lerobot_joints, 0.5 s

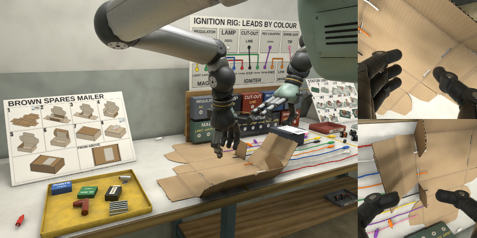R joints 94 54 -114 114 -51 5 59, 463 -173 172, 0 37 -93, 1 93 37, 45, tips 0 -32 129, 23 102 129, 0 31 130, -23 102 130. L joints 76 32 -99 114 -68 -23 107, 442 64 120, 13 -17 -98, -48 85 -21, 44, tips 0 31 145, 23 -30 146, 0 -30 146, -23 -30 146. Torso joints 843. Base. Camera -200 496 416, 89 -38 -25, -39 -92 -1
{"right_j1.pos": 94.3, "right_j2.pos": 53.8, "right_j3.pos": -114.1, "right_j4.pos": 114.2, "right_j5.pos": -51.3, "right_j6.pos": 5.4, "right_j7.pos": 58.9, "right_grip.pos": 36, "right_thumb_x.pos": 0.0, "right_thumb_y.pos": -32.3, "right_thumb_z.pos": 128.8, "right_index_x.pos": 23.0, "right_index_y.pos": 102.3, "right_index_z.pos": 129.3, "right_middle_x.pos": 0.0, "right_middle_y.pos": 30.7, "right_middle_z.pos": 130.4, "right_ring_x.pos": -23.0, "right_ring_y.pos": 101.5, "right_ring_z.pos": 130.2, "left_j1.pos": 76.1, "left_j2.pos": 31.8, "left_j3.pos": -98.7, "left_j4.pos": 113.9, "left_j5.pos": -68.4, "left_j6.pos": -23.1, "left_j7.pos": 107.0, "left_grip.pos": 35, "left_thumb_x.pos": 0.0, "left_thumb_y.pos": 31.3, "left_thumb_z.pos": 145.2, "left_index_x.pos": 23.0, "left_index_y.pos": -29.6, "left_index_z.pos": 146.5, "left_middle_x.pos": 0.0, "left_middle_y.pos": -29.9, "left_middle_z.pos": 146.3, "left_ring_x.pos": -23.0, "left_ring_y.pos": -30.0, "left_ring_z.pos": 146.5, "t1.pos": 842.7, "forward.pos": 0.0, "left.pos": 0.0, "turn_left.pos": 0.0}

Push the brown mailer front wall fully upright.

{"right_j1.pos": 94.2, "right_j2.pos": 53.7, "right_j3.pos": -114.2, "right_j4.pos": 114.1, "right_j5.pos": -51.3, "right_j6.pos": 5.4, "right_j7.pos": 58.9, "right_grip.pos": 36, "right_thumb_x.pos": 0.0, "right_thumb_y.pos": -32.6, "right_thumb_z.pos": 128.9, "right_index_x.pos": 23.0, "right_index_y.pos": 103.0, "right_index_z.pos": 128.6, "right_middle_x.pos": 0.0, "right_middle_y.pos": 30.7, "right_middle_z.pos": 130.5, "right_ring_x.pos": -23.0, "right_ring_y.pos": 103.5, "right_ring_z.pos": 128.1, "left_j1.pos": 74.9, "left_j2.pos": 35.1, "left_j3.pos": -97.3, "left_j4.pos": 123.7, "left_j5.pos": -69.6, "left_j6.pos": -30.3, "left_j7.pos": 127.6, "left_grip.pos": 34, "left_thumb_x.pos": 0.0, "left_thumb_y.pos": 30.6, "left_thumb_z.pos": 145.2, "left_index_x.pos": 23.0, "left_index_y.pos": -28.9, "left_index_z.pos": 146.5, "left_middle_x.pos": 0.0, "left_middle_y.pos": -30.0, "left_middle_z.pos": 146.3, "left_ring_x.pos": -23.0, "left_ring_y.pos": -30.2, "left_ring_z.pos": 146.4, "t1.pos": 842.6, "forward.pos": -0.2, "left.pos": 0.0, "turn_left.pos": 0.0}
